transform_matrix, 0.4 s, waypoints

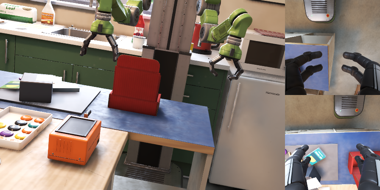R 445 -258 154, 1 -1 -100, 0 100 -1, 125, tips 18 -71 147, 18 71 146, -18 71 146, -18 -71 147. L 393 273 133, 7 -9 -99, 1 100 -9, 47, tips 18 31 131, 18 -32 130, -18 -32 130, -18 31 130. Base. Camera 1875 70 452, -95 -8 -29, -13 98 14
right matrix: -1.000 0.003 0.007 0.445 0.003 1.000 -0.007 -0.258 -0.007 -0.007 -1.000 0.154; gripper: 0.125; thumb: 0.018 -0.071 0.147; index: 0.018 0.071 0.146; middle: -0.018 0.071 0.146; ring: -0.018 -0.071 0.147
left matrix: -0.997 0.007 0.073 0.393 0.000 0.996 -0.092 0.273 -0.073 -0.092 -0.993 0.133; gripper: 0.047; thumb: 0.018 0.031 0.131; index: 0.018 -0.032 0.130; middle: -0.018 -0.032 0.130; ring: -0.018 0.031 0.130
base: 0.000 0.000 0.000

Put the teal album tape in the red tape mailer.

right matrix: -1.000 0.004 0.001 0.451 0.004 1.000 0.001 -0.266 -0.001 0.001 -1.000 0.149; index: 0.018 0.070 0.146
left matrix: -0.998 0.006 0.066 0.399 0.001 0.997 -0.082 0.265 -0.066 -0.082 -0.994 0.132; gripper: 0.048; ring: -0.018 0.031 0.131
base: 0.056 -0.077 0.004
